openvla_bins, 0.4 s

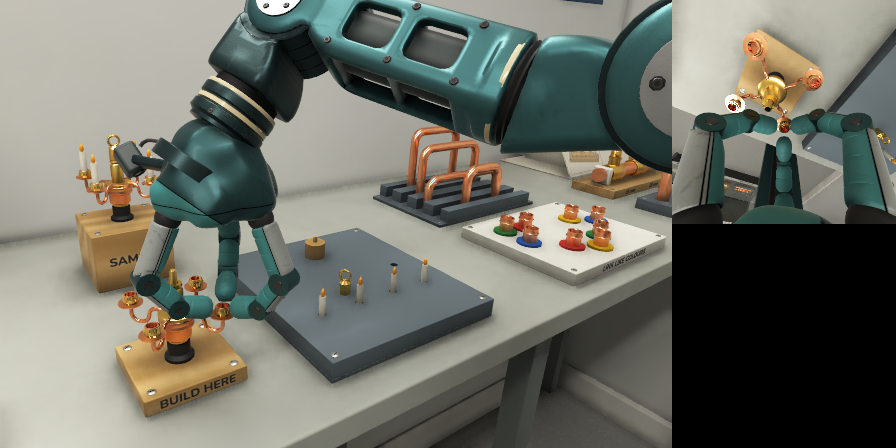R -96 74 438, -4 93 36, 83 -17 54, 18, tips 0 -17 136, 15 9 136, -15 9 136. Camera 286, 4 -93 -36

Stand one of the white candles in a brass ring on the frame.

139 118 134 128 128 128 32 128 128 128 128 128 128 128 128 128
